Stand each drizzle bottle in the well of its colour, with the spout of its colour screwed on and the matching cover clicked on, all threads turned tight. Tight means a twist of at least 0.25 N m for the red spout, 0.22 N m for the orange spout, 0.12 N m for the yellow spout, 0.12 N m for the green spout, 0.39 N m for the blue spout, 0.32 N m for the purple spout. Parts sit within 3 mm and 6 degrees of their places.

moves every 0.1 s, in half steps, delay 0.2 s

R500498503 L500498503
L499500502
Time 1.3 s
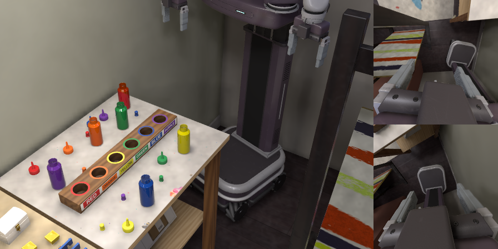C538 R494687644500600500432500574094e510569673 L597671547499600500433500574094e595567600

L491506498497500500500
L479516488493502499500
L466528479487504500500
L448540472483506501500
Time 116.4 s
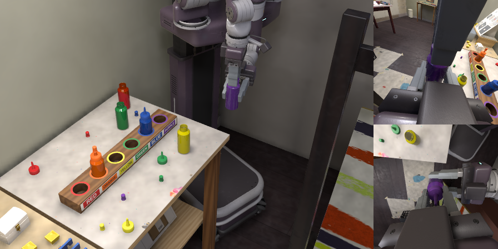C538 R543684538500600500537500593032e525570573 L541698535467527409406500534041e562613592

R500498503500536500500
hold
hold
R500496503500500500511
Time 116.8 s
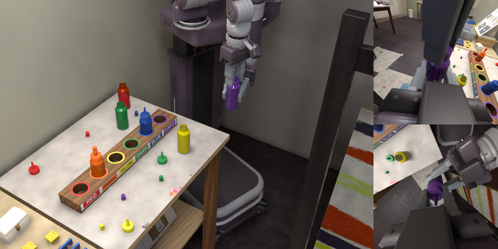C538 R543684538500600500575500566032e525570573 L541698535467527409406500534041e562613592

hold
hold
hold
R500498503500490500500
R500498503500452500500
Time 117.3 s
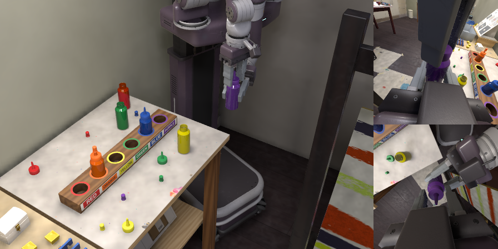C538 R543684538500600500575500566043e525570573 L541698535467526409406500534041e562613592

R500498506500416500500
R500498506500402500500
R500498503500398500500
R500498503502400501500
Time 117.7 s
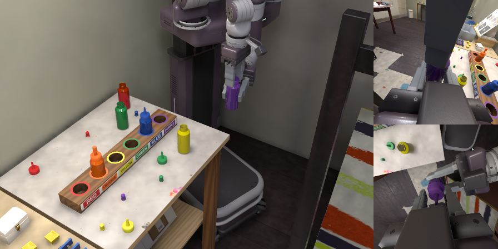C538 R543684538500600500548500588043e525569573 L541698535467526409406500534041e562613592

R500500503502400501500
R500500503500400500500
R500498503500400500500
R500496503500398500500
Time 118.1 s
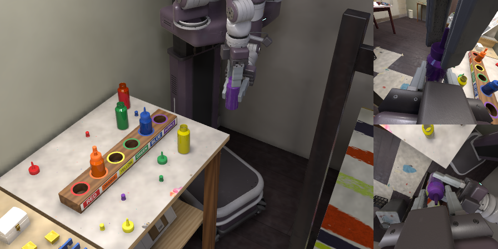C538 R543684538499600500472500596043e525570573 L541698535467526409406500534041e562613592

R500498503502398501500
R500498503502400501500
R500498503500400500500
R500498503500398500500
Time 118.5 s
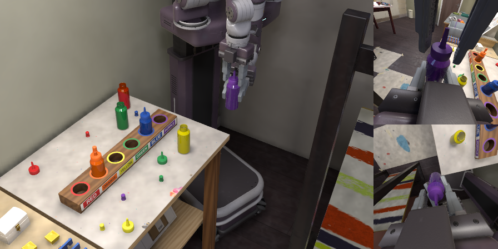C538 R543684538499600500413500549043e525569573 L541698535467526409406500534041e562613592

R500498503502408501500
R502498504502446501500
R502498504500482500500
R500498503
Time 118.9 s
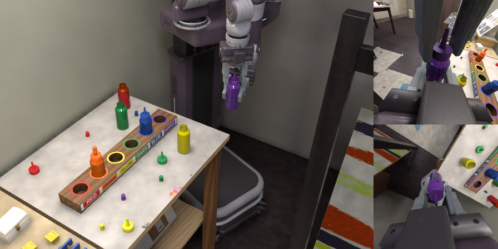C538 R543684538499600500403499477043e525569573 L541698535467526409406500534041e562613592

R500498503500502500460
R500498503500502500460
R500498503500500500467
hold
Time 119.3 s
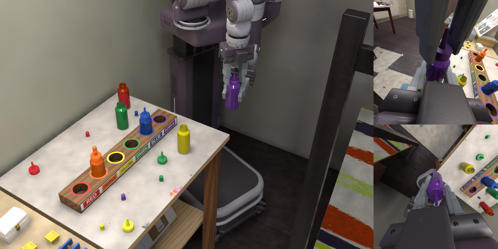C538 R543684538500600500405500470033e525569573 L541698535467526409406500534041e562613592

R500498503500510500500
R500498503498546499500
R500498503497578500500
R500498503499582502500
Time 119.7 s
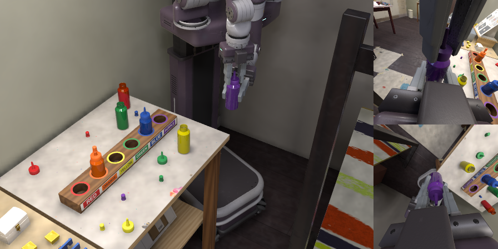C538 R543684538500600500403500477032e525569573 L541698535467526409406500534041e562613592

R500500503500576500500
R500500503498572499500
R500498503497572500500
R500498503499572502500
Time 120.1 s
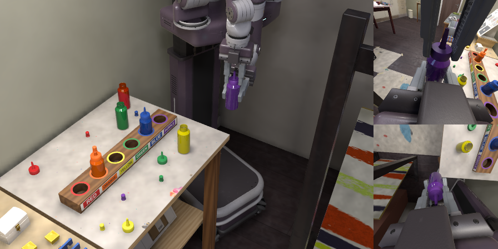C538 R543684538500600500407500536032e525570573 L541698535467526409406500534041e562613592

R500498503500482500500 L500498503500500500500
hold
hold
hold
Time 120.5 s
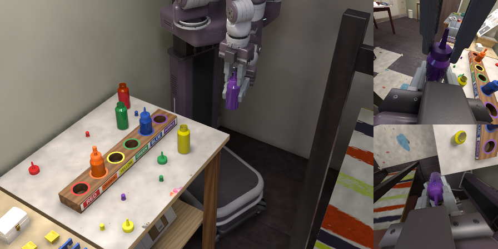C538 R543684538500600500413500550033e525570573 L541698535467526409406500534041e562613592

hold
R502498504500512500500
R500498503500524500500
R500498503500520500500
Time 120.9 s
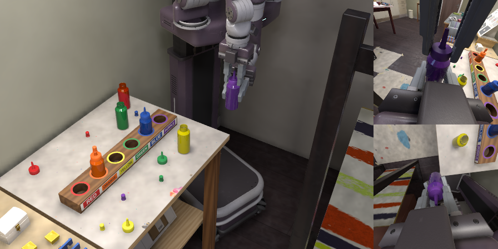C538 R543684538500600500413500549032e525570573 L541698535467526409406500534041e562613592

hold
R500498503500506500500
hold
hold
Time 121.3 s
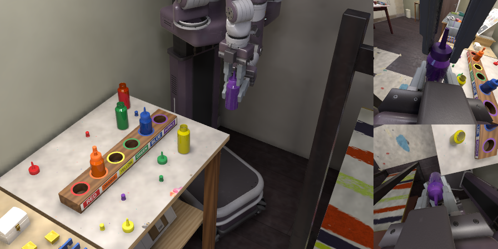C538 R543684538500600500418500557032e525570573 L541698535465526410407500537041e563613591

L503498503500496500527
hold
L500498503
hold
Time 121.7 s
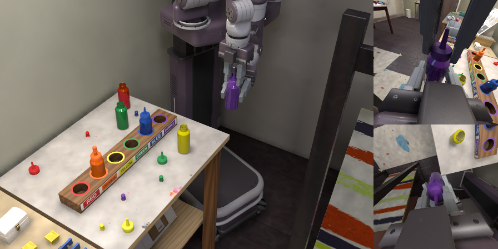C538 R543684538499600500419499558032e525570573 L541698535465526410407499536064e563613591

hold
R498498496500502500500
R495498485500506500500
R488498468498510499500
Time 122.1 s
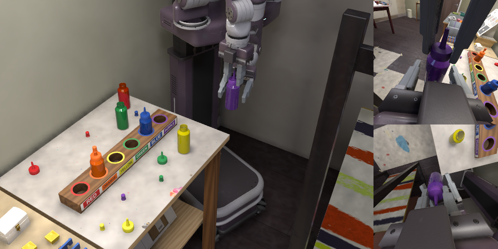C538 R543684538500600500419500559032e525570573 L541698535466526410406499535068e562613592

R479498453498512499500
R472500450499516502500
R462506455499520502500
R444520492499522502500
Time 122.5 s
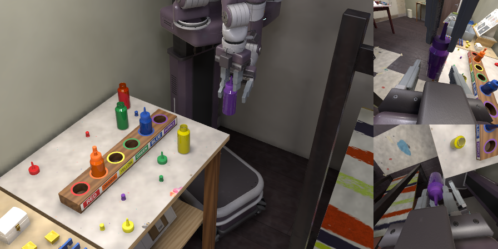C538 R540684529500600500424500565032e524571569 L541698535466526410406500535068e562613592

R424532530499524502500
R418538556500526500500
R419538568500526500500
R420538569499530502500 L502502501
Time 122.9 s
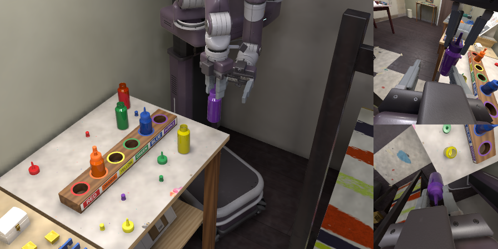C538 R526690529500600500437500578032e519573564 L541698535466526410406499535068e562613592

R422540570502534501500 L500506500500498500500
R423540569502538501500
R422540567500540500500
R422538570500544500500
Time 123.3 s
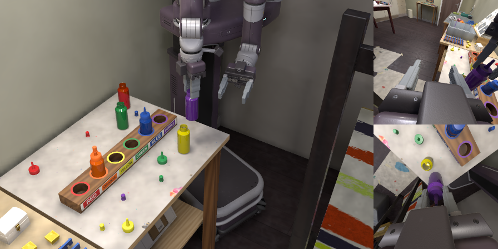C538 R508699543501600501458500591032e509575564 L541699535467526409406500534068e562614591

R422538570500548503500
R427538567500550503500
R435536561500546503500 L503498503
R457526545500532503500
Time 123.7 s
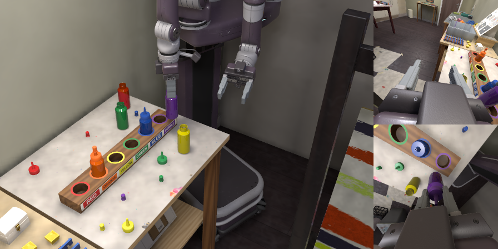C538 R488709557502600500496500600032e493583571 L541699535467526409406500534068e562614592

R479514524502518501500
R494506513
R500502506
hold
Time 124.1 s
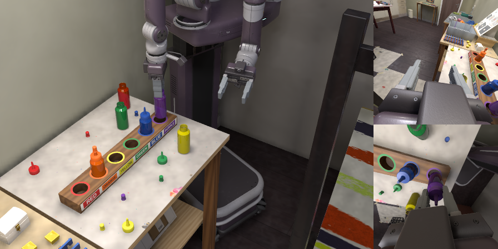C538 R482713563502600500512500599032e488587573 L541699535467526409406500534068e562614591

hold
hold
hold
hold
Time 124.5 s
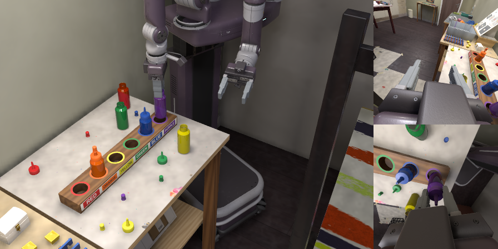C538 R482713563502600500512500599032e487587573 L541699535467526409406500534068e562614591

R501498498
hold
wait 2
R500504500500500503500
R497508497
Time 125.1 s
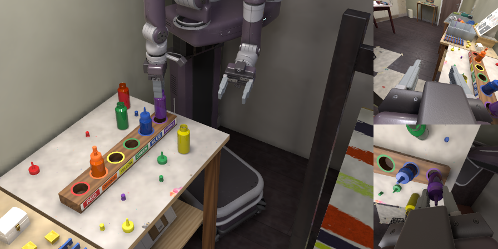C538 R482713563502600500512500599032e487587573 L541699535467526409406500534068e562614591

R497510495
R498508496
R502510501
R502512504
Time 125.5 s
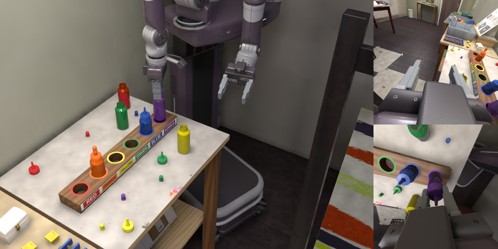C538 R481715562501600501512499599032e486588569 L541699535467526409406500534068e562614591

R502508501
hold
hold
hold
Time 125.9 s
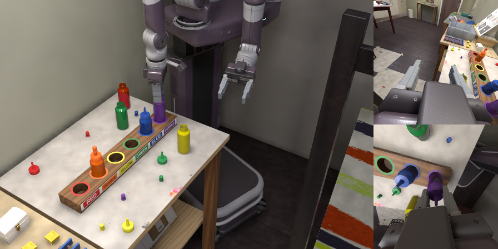C538 R481717562500600501512499599032e486591569 L541699535467526409406500534068e562614591

R500508503
R500518503
R500522503
R500522503
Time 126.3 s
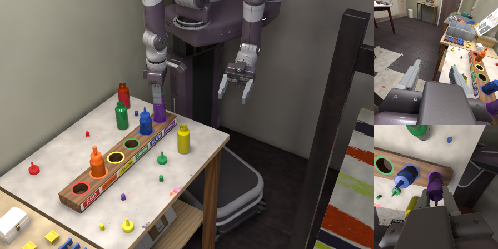C538 R481719562501600501512499599032e486592569 L541699535467526409406500534068e562614591

R502518501
R502514501
R502508501
R502502501500500500514
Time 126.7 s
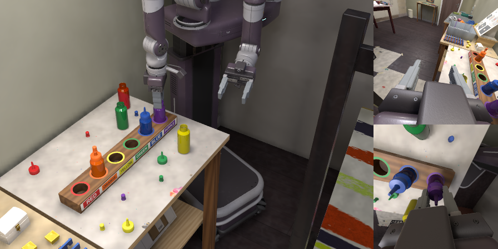C538 R481724562501600501512499599033e485598569 L541699535467526409406500534068e562614591

hold
R500502500
hold
R500496503
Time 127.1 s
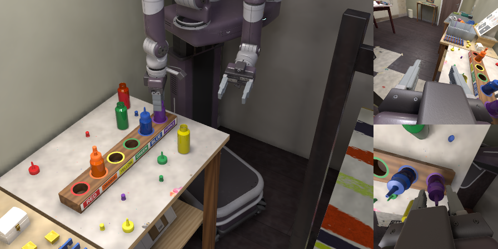C538 R481725562501600501512499599047e485598569 L541699535467526409406500534068e562614591

R502488504
R503476503
R502460501
R500446497500500500484
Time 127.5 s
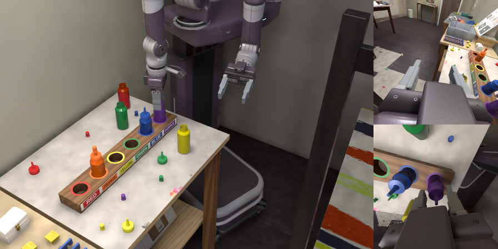C538 R481722562501600501512499599047e485596569 L541699535467526409406500534068e562614591

R501440474500498500500
R504448449500496500500
R505484420498500499500
R505520399497508497500
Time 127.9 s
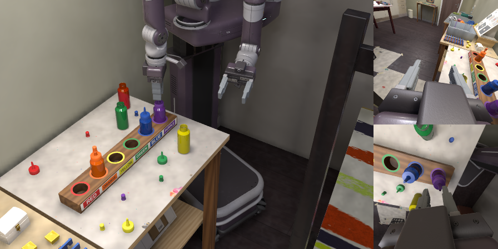C538 R481711558500600500511500599031e485587567 L541699535467526409406500534068e562614591

R505534389497514497500
R501536388496520499500
R490538389494526498500
R481538392495530496500
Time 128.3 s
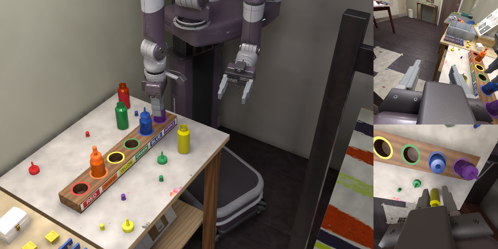C538 R482716536502600499518500598031e486589551 L541699535467526409406500534068e562614591

R471538392495536496500
R464540394495538496500
R459540397495540496500
R455540399495542496500
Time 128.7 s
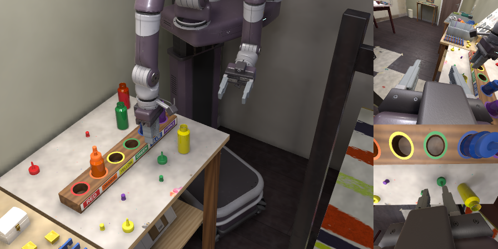C538 R478725512504600497542501591031e485601539 L541699535467526409406500534068e562614591

R451540403497542497500
R447538405497542497500
R446536409494536498500
R450534420496528499500
